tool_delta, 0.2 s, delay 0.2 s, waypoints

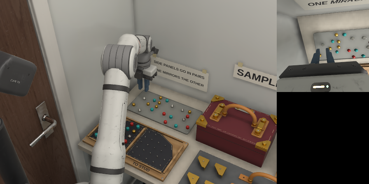R -23 974 1160, -1 100 0, 84 0 -54, 20. Camera 1849, -3 65 76, 100 5 0

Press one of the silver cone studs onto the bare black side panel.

R502500504500501500500
